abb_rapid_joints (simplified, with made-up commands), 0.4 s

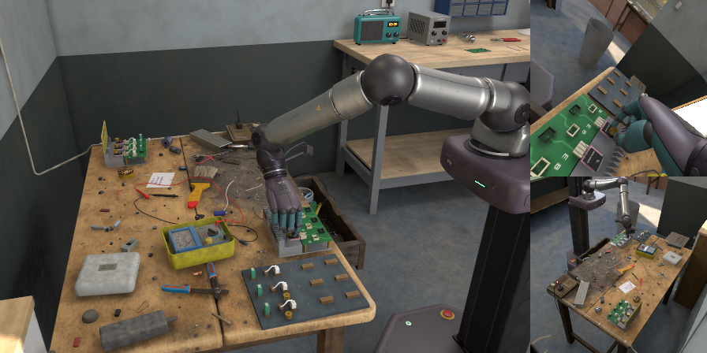R joints -7 73 -47 73 -104 -89 28, 558 -65 59, 0 0 -100, -11 99 0, 0, tips 8 38 124, 22 57 125, 7 44 73, -10 41 66, -21 40 59. Torso joints 692. Base. Camera 861 867 714, -22 -86 -46, -97 25 -1
MoveAbsJ [-7.4,73.3,-46.6,73.3,-103.8,-89.0,28.4], v10, fine, tool0;
g_MoveTo 0.0;
Set_thumb [8.5,38.0,123.8];
Set_index [22.3,57.4,125.3];
Set_middle [6.8,44.4,73.3];
Set_ring [-9.6,40.8,65.9];
Set_little [-21.2,39.9,59.2];
Set_torso [692.0];
Set_base [0.0,0.0,0.0];

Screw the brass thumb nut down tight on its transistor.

MoveAbsJ [-7.4,73.3,-46.6,73.3,-103.7,-89.0,28.3], v10, fine, tool0;
Set_thumb [18.9,47.5,119.9];
Set_index [17.6,46.9,121.3];
Set_middle [6.8,44.3,73.3];
Set_ring [-9.7,40.8,65.6];
Set_little [-20.8,39.9,58.8];
